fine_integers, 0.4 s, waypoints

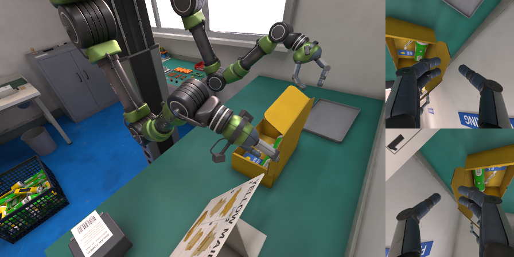R 636 -145 239, 44 48 -76, -89 32 -31, 33, tips 0 -26 145, 12 24 147, -12 24 147. L 620 262 241, 47 -44 -76, 87 39 31, 34, tips 0 26 145, 12 -25 146, -12 -24 146. Base. Camera 745 -477 602, -57 52 -63, 74 66 -12
63607,-14508,23869,-15142,19201,1422,3344,0,-2644,14510,1151,2392,14668,-1152,2428,14655,61976,26166,24074,14382,19756,-1078,3361,0,2595,14498,1152,-2533,14623,-1151,-2420,14636,0,0,0

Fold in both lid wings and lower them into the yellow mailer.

64628,-11986,20174,-14998,19359,1479,2834,0,-2352,14460,1152,2062,14616,-1151,2097,14602,63063,23682,20417,14247,19862,-1103,2925,0,2232,14448,1152,-2292,14573,-1151,-2018,14564,1,3,0
